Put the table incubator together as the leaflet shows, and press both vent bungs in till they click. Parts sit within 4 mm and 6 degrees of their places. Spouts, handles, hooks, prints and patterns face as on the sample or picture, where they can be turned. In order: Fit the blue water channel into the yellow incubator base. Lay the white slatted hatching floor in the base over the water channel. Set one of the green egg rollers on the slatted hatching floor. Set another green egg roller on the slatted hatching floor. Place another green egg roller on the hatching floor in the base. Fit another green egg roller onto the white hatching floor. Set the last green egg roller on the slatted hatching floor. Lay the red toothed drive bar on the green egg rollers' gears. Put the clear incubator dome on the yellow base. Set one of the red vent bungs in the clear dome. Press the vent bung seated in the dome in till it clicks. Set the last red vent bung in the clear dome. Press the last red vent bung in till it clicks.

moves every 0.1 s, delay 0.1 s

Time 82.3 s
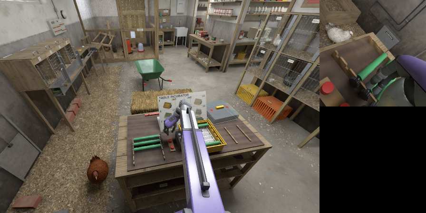C538 R517677399500600501412500453028t515526622i524569623m507569623r492531578l482532570e541626390

R480501491502481496500
R480501491503481497500
R480501491503482497500
R480501490503482497500
R481501490503481497500
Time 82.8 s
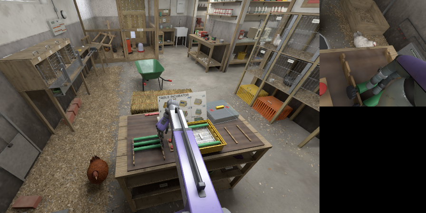C538 R507678395506600507434509426028t515526622i524569623m507569623r492531578l482532570e524625390

R481502490504481497500
R481502491504481498500
R480502490504481498500
R481503490504481498500
R481503490504482499500
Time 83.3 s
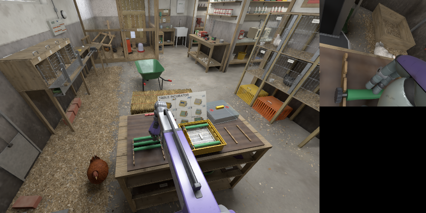C538 R496679391506598516464518408028t515526622i524569623m507569623r492531578l482532570e507624385

R481504491505482499500
R481505491505481499500
R482506490504481500500
R482507490504481500500
R483509491505482500500
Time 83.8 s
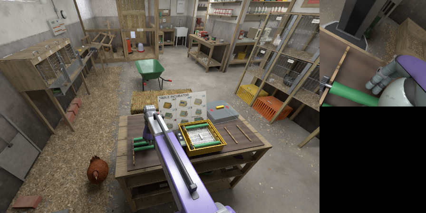C538 R487682387501597525494525403028t515526622i524569623m507569623r492531578l482532570e492625378

R485510492504484500500
R490511494503489501500
R494511497502494501500
R498507498
hold
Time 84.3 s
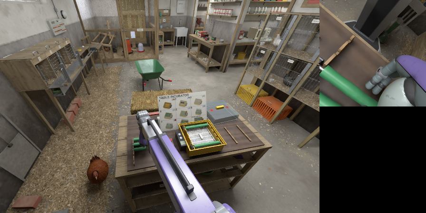C538 R479688384494595531518531407028t515526622i524569623m507569623r492531578l482532570e484629371

hold
R501499500
hold
hold
R502499500
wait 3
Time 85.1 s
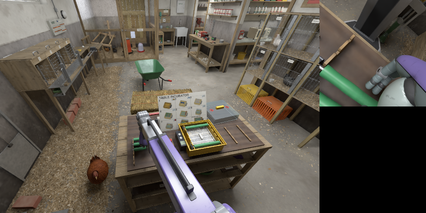C538 R479688384494595531518531407028t515526622i524569623m507569623r492531578l482532570e484630371

R502504499t500498500i500503500m499502500
R502510499500499500500
R502517499i500502500
R501521499
R501517499
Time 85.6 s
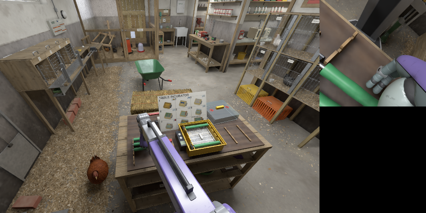C538 R480694383494595531518531407032t515524622i524571623m506571623r492531578l482532570e484634370

R501512499
hold
R501501500
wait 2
Rt500503500i500499500m500497500
Rt500506500i500495500m500494500
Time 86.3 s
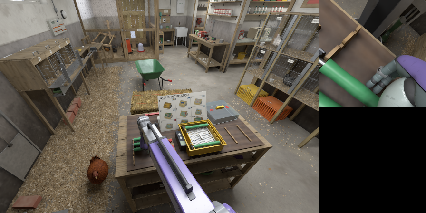C538 R480699383494595531518531407032t515524622i524571623m506571623r492531578l482532570e484638370

Rt500506500m500494500
Rt500506500i500495500m500494500
Rt500501500i500495500m500499500
Rt500500499i500495500m500499499
Rt500506498i499498499m500495498r500500499
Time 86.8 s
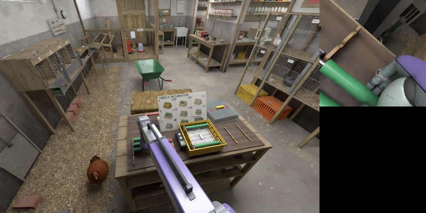C538 R480698383494595531518531407022t515528623i524565623m506566624r492531578l482532570e484638371

Rt501515496i499495499m500491497r500499496l501499498
Rt502521493i498492498m500488496l501499496
Rt502522492i499490497m500488495r500499496l502499496
R501498499m499487495r500499496l502500496
R501491499r500499496l502500496
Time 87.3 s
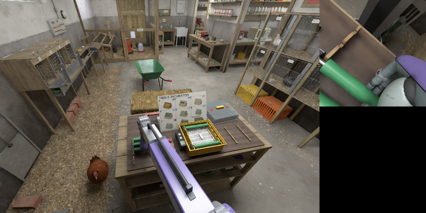C538 R480699383494595531518531407019t515530622i523565623m507564623r492530575l483531567e484638370

R501482500r500499496l501499496
R501468500500501500500r500499496l500499496
R503457500500503500500r500499496l500499496
R508449500500507500500r500499496
R514448501500511500500r500499496l501500498
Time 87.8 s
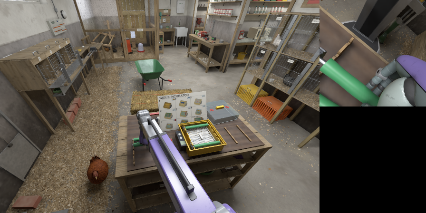C538 R480683383495595531516531406019t515530622i524564623m506564623r492529569l483530560e485628370

R518454502500515501500
R521463502499519501500r500500497l500501499
R522473502499520500500
R522480502499520500500
R522484502500520500500r499501498
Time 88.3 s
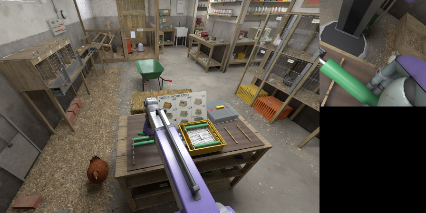C538 R490664384504595530486530406019t515530622i524564623m506564623r492528565l483531557e495610372

R522487502499520500500
R522490502499520500500
R522492503499519500500
R522494502499519501500
R522495502499520501500
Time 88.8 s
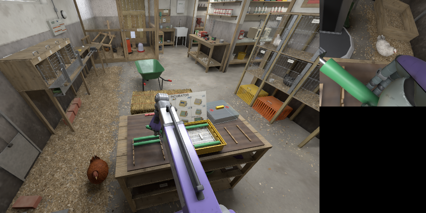C538 R502658386513596525454529416019t515530622i524564623m506564623r492529565l483531557e509605373

R522497502499520500500
R522497503500520500500
R522498502501519501500
R522499502502519501500
R522500502502519501500
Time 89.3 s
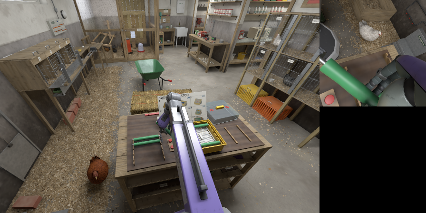C538 R513657387520596519426527438019t515530622i524564623m506564623r492529565l483531557e522605373

R522501502503519502500
R522501501503519502500
R522501501503519502500
R522500502503518502500
R522500502503518502500
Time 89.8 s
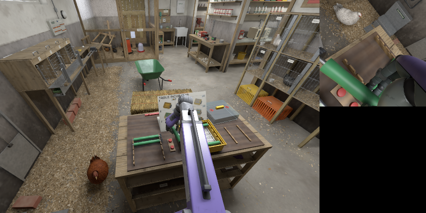C538 R525658388523596516409526469019t515530622i524564623m506564623r492529565l483531557e536605368

R522501502503519502500
R521501502502519502500
R521501502501519502500
R522501502501519502500
R522501502501519502500
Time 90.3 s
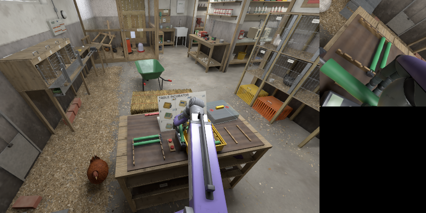C538 R536659389523597511403523504019t515530622i524564623m506564623r492529565l483531557e547606362

R522501502501519502500
R522501502500519502500
R522501502500519502500
R522501502500519502500
R522502502500519502500
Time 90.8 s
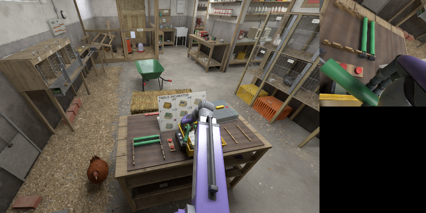C538 R546659390522598504408519534019t515530622i524564623m506564623r492529565l483531557e557608358

R522502502499520502500
R522503502498520502500
R522503503497520502500
R522504503497519502500
R522504503498519502500
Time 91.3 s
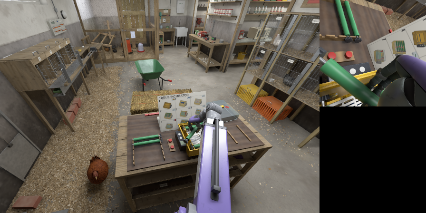C538 R559661391516598492428517567019t515530622i524564623m506564623r492529565l483531557e565610356

R522505502498519502500
R522507502498520501500
R522508502498520501500
R522510502499520501500
R522512502500519500500
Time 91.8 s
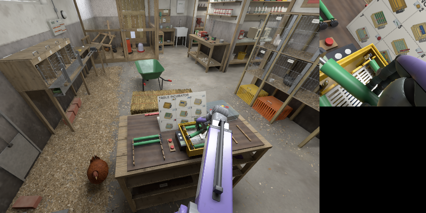C538 R571665392508598484456518588019t515530622i524564623m506564623r492529565l483531557e572612355

R520516501500518500500
R517520501500515500500
R512520501501510499500
R506517500501505499500
R502510499
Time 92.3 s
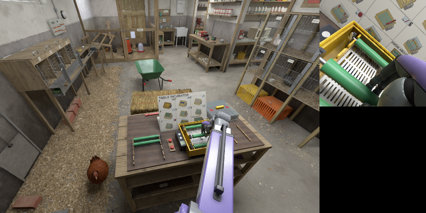C538 R579675393503598483480518596019t515530622i524564623m506564623r492529565l483531557e576620353

R500503499500501500500
hold
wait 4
R499499500
hold
hold
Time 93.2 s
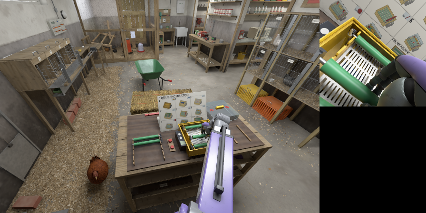C538 R579677393503598483482518597019t515530622i524564623m506564623r492529565l483531557e576622353

hold
R500507500500499500500
R500515500500498499500
R500521499
R500522499501499500500
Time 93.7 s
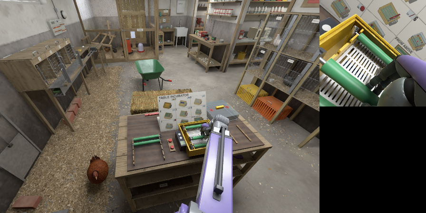C538 R579680393504598482480518596019t515530622i524564623m506564623r492529565l483531557e576624353

R500518500
R500513500500500500500
hold
R500501499
Rt503521492i498490498m500489496r500500498
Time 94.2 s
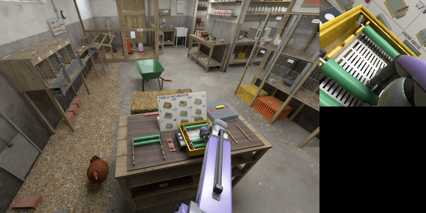C538 R579688393504598483480518596019t515530622i524564623m506564623r492529565l483531557e576631353

hold
Rt502516494i499492498m500491497
Rt500505499i500497499m500497499r500500499
R500499500t500499500i501500500m499500500r500500501
Ri500501500m499501500
Rt500499500
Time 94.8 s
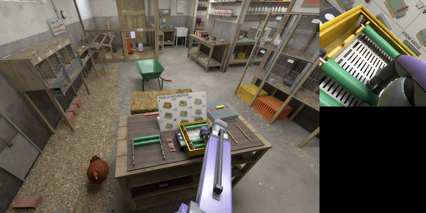C538 R579688393504598483480518596021t515529623i524565623m506565624r492529565l483531557e576631353

Ri500501500m500501500r500500499
R500498500t500497500i500503500m500503500
R500491501501500500500
R499484501502500501500r500500502l500500502
R496479500502498501500t500500499m500501499r499501505
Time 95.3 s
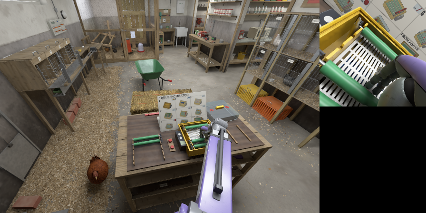C538 R579686394504599484480517596028t515526623i524569623m506568624r492529565l483531557e576630353

R493478500502494500500i500499500r499501505l500500508
R488482500501489500500m501500499l500500505
R483486500500485500500r500501503l499501508
R479490500499482500500r500501503l500501506
R478493500499481500500r500501503l500501506
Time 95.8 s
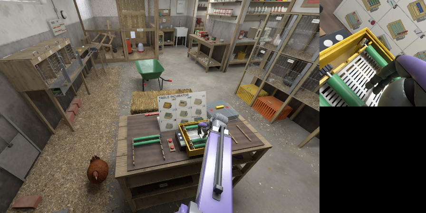C538 R573676394506599486463515592027t515526622i524568623m507569623r491530573l482531565e574623353

R477496500499480500500r500501503
R476497499499480500500r500501502
R477498499499480500500r500500502l500501502
R477498499499480500500
R478499500499481499500
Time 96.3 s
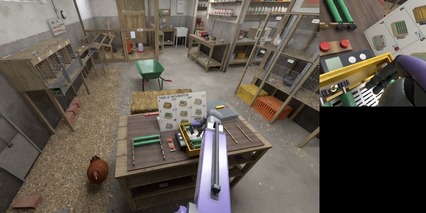C538 R561675394512599488432517572027t515526622i524568623m507569623r492532578l482532570e569621358

R477499500499480499500
R477499499499480500500i500501500
R477500499499481500500
R477500500499481499500
R477500499499480499500
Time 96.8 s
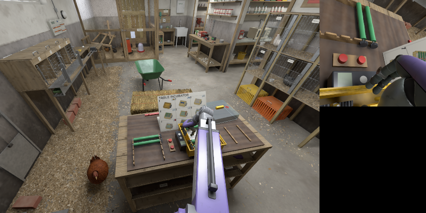C538 R549675394518598492412519543028t515526622i524569623m507569623r492531578l482532570e561620364

R478501499499480500500
R478501499500480500500
R478501500500481499500
R477501499500481499500
R478501499500481499500
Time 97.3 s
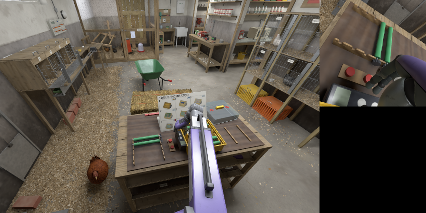C538 R537675394522598499403522508028t515526622i524569623m507569623r492531578l482532570e551620371

R478501499500480499500
R478501499499480500500
R478501499500480500500
R478501499500480499500
R478501498500481499500
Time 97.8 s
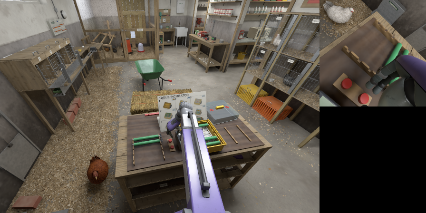C538 R525676394522597507407523472028t515526622i524569623m507569623r492531578l482532570e539621376

R478501499500481499500
R478501499500481500500
R478501499501480500500
R478501499501480499500
R478501499501480499500
